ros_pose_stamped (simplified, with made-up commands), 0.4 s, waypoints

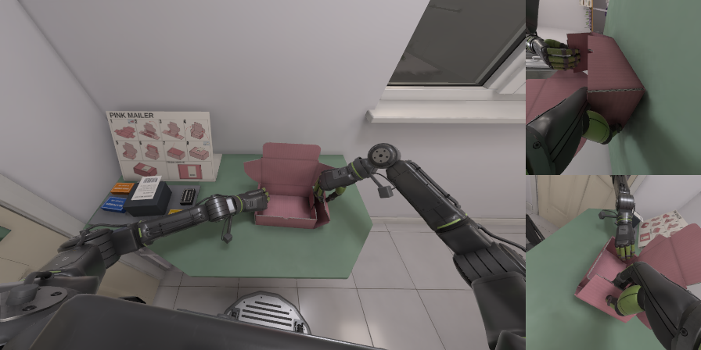R 463 -152 894, -1 1 -100, -6 100 1, 0, tips 15 39 123, 21 54 124, 5 55 124, -12 55 122, -28 60 110. L 484 82 805, 71 1 -70, -10 99 -10, 4, tips 15 -34 124, 19 -52 124, 5 -54 125, -13 -55 122, -28 -57 109. Base. Head 9 49. Camera 97 9 1405, 65 10 -75, 15 -99 0
right_pose: {position: {x: 0.4630, y: -0.1522, z: 0.8935}, orientation: {x: 0.028, y: -1.000, z: -0.005, w: 0.005}}
right_gripper: {position: 0.0000}
right_thumb: {thumb_x: 0.0153, thumb_y: 0.0394, thumb_z: 0.1232}
right_index: {index_x: 0.0210, index_y: 0.0535, index_z: 0.1238}
right_middle: {middle_x: 0.0046, middle_y: 0.0547, middle_z: 0.1242}
right_ring: {ring_x: -0.0124, ring_y: 0.0548, ring_z: 0.1217}
right_little: {little_x: -0.0276, little_y: 0.0596, little_z: 0.1100}
left_pose: {position: {x: 0.4839, y: 0.0817, z: 0.8052}, orientation: {x: -0.067, y: 0.919, z: -0.024, w: 0.387}}
left_gripper: {position: 0.0037}
left_thumb: {thumb_x: 0.0148, thumb_y: -0.0338, thumb_z: 0.1235}
left_index: {index_x: 0.0191, index_y: -0.0515, index_z: 0.1242}
left_middle: {middle_x: 0.0046, middle_y: -0.0535, middle_z: 0.1246}
left_ring: {ring_x: -0.0126, ring_y: -0.0553, ring_z: 0.1221}
left_little: {little_x: -0.0276, little_y: -0.0574, little_z: 0.1091}
base: {forward: 0.0000, left: 0.0000, turn_left: 0.000}
head: {pan: 0.149, tilt: 0.849}

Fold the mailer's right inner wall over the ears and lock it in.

right_pose: {position: {x: 0.4620, y: -0.1004, z: 0.9035}, orientation: {x: 0.027, y: -0.999, z: 0.034, w: -0.001}}
right_thumb: {thumb_x: 0.0167, thumb_y: 0.0543, thumb_z: 0.1175}
right_index: {index_x: 0.0203, index_y: 0.0490, index_z: 0.1221}
right_middle: {middle_x: 0.0046, middle_y: 0.0542, middle_z: 0.1235}
right_ring: {ring_x: -0.0118, ring_y: 0.0516, ring_z: 0.1200}
right_little: {little_x: -0.0260, little_y: 0.0536, little_z: 0.1082}
left_pose: {position: {x: 0.4853, y: 0.0839, z: 0.7965}, orientation: {x: -0.066, y: 0.912, z: -0.026, w: 0.403}}
left_gripper: {position: 0.0000}
left_thumb: {thumb_x: 0.0200, thumb_y: -0.0695, thumb_z: 0.1056}
left_index: {index_x: 0.0198, index_y: -0.0335, index_z: 0.1152}
left_middle: {middle_x: 0.0049, middle_y: -0.0439, middle_z: 0.1197}
left_ring: {ring_x: -0.0119, ring_y: -0.0498, ring_z: 0.1191}
left_little: {little_x: -0.0277, little_y: -0.0567, little_z: 0.1092}
base: {forward: 0.0000, left: -0.0001, turn_left: 0.000}
head: {pan: 0.147, tilt: 0.849}
